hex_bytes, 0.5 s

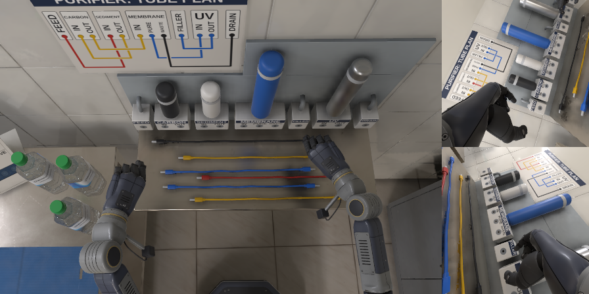R 270 1076 371, 2 70 72, -72 -49 50, 30, tips 15 15 124, 15 78 125, 7 44 75, -10 40 66, -21 39 60. L -229 970 254, -23 73 64, -54 45 -71, 35, tips 15 -12 124, 15 -81 125, 6 -44 75, -10 -40 67, -21 -39 60. Base. Camera 1212, 0 95 32, 100 0 0

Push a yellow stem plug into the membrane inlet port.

82B65AA05AD65E9966AEF8008008008008008008008008008008008008008008008DF6F1D5A7C967D8BDA23800800800800800800800800800800800800800800800800800800
